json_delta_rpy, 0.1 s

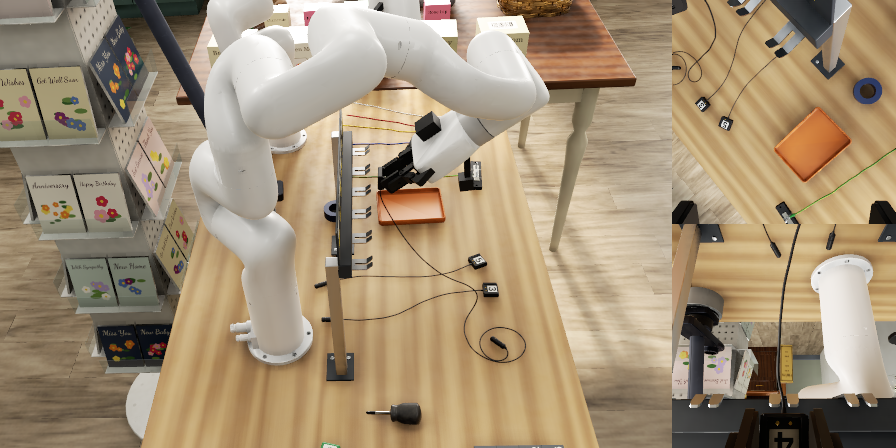R 296 -225 297, -79 5 -62, -7 -100 0, 29. L 321 4 370, -2 -30 -95, -67 71 -21, 89. Camera 190 -1135 1017, 0 74 -67, 100 -5 -6

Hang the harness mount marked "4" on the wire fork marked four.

{"right": {"position": {"x": -2.5, "y": -0.1, "z": 0.0}, "grip": 0.00}}
